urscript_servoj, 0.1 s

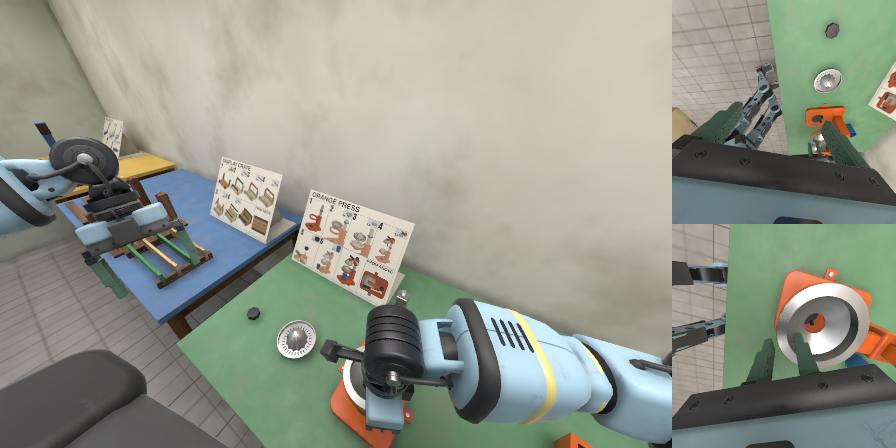R joints 100 11 -94 112 -104 88 -4, 342 25 159, 0 1 -100, 96 27 0, 28. L joints 73 97 -41 112 -61 97 -100, 327 451 339, -11 -33 -94, 86 -50 8, 110. Torso joints 441. Base. Camera 176 33 652, 77 31 -56, 38 -93 0
servoj([1.7384, 0.1837, -1.6381, 1.9492, -1.8170, 1.5442, -0.0721]) # right
rq_move(191) # right
servoj([1.2795, 1.6932, -0.7076, 1.9610, -1.0730, 1.6992, -1.7519]) # left
rq_move(0) # left
set_torso([0.441])
set_base([0.000, 0.000, 0.0000])

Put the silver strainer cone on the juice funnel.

servoj([1.7413, 0.1837, -1.6360, 1.9510, -1.8154, 1.5466, -0.0708]) # right
servoj([1.3408, 1.6112, -0.8173, 1.9937, -1.1362, 1.6417, -1.6049]) # left
set_torso([0.440])
